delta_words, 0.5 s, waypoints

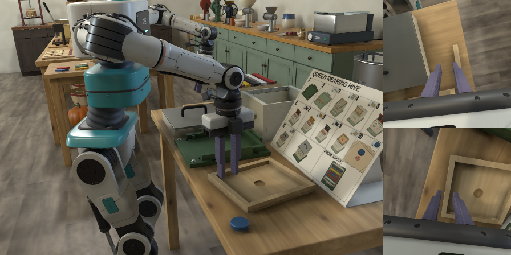R 80 455 868, 0 100 0, 89 0 45, 30. L 12 429 1649, -23 97 -4, -18 0 98, 29. Base. Camera 529, -1 35 94, 100 4 0

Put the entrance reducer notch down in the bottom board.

R near 1 tipaway 0 L left 12 down 41 away 34 ccw 2 tipleft 2 B500500500
